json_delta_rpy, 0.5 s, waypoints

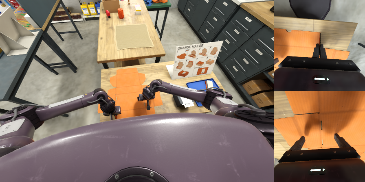R 397 -124 33, 21 -1 -98, 1 100 -1, 104. L 298 130 55, 0 0 -100, 1 100 0, 2. Base. Head -9 63. Camera 118 -10 762, 45 -7 -89, -15 -99 0

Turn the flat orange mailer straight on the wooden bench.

{"right": {"position": {"x": 1.5, "y": 1.0, "z": 0.3}, "rotation": {"roll": 0.1, "pitch": 0.2, "yaw": 0.3}}, "left": {"position": {"x": -0.2, "y": -0.2, "z": -0.5}, "rotation": {"roll": 0.0, "pitch": 0.0, "yaw": 0.3}, "grip": 0.18}, "base": {"forward": 0.1, "left": 0.1, "turn_left": 0.0}}
